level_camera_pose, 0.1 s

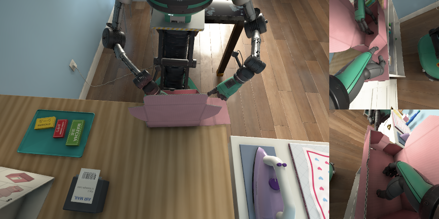R 2 734 397, 0 100 -1, 91 0 -42, 57, tips 15 12 124, 21 84 125, 4 84 125, -13 86 121, -28 88 109. L 272 723 467, 11 99 6, 92 -13 38, 0, tips 32 -83 88, 27 -143 98, 5 -40 64, -10 -38 59, -21 -38 54. Base. Camera 1551, -2 88 47, 100 2 0
R501684349500600499591500458057t500500500i500500500m500500500r500500500l500500500 L568681367511599506592487538000t500500500i500500500m500500500r500500500l500500500 B500500500

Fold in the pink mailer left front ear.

R500686350500600500591500458060t500497500i500501500m500502501 L563681361515599506595484525000i496498498l501500500
